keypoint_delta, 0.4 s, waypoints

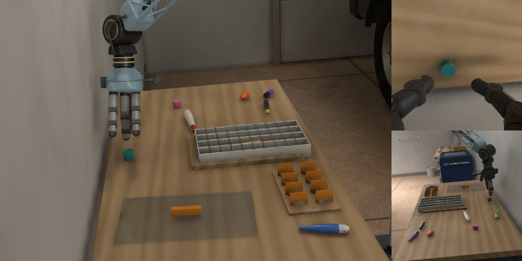R -239 634 1559, -4 97 -26, 9 -25 -96, 57, tips 0 -47 176, 30 124 157, 0 33 178, -30 124 157. Camera 723, -3 38 92, 100 7 0

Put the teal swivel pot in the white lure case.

R498500500496497484493504514t500511499i500498502m500490498r500498502
